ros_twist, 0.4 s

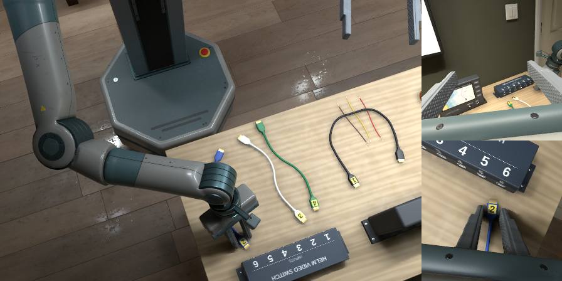R 749 11 18, 39 12 -91, 31 -95 0, 30. L 484 397 338, 91 -42 -7, -42 -91 1, 128. Camera 821 -101 1049, -31 12 -94, 34 94 1

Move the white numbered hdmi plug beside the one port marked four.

right_twist: {linear: {x: -0.021, y: -0.003, z: 0.050}, angular: {x: 0.00, y: 0.00, z: 0.00}}
right_gripper: {position: 0.030}
left_twist: {linear: {x: 0.000, y: 0.000, z: 0.000}, angular: {x: 0.00, y: 0.00, z: 0.00}}
left_gripper: {position: 0.128}
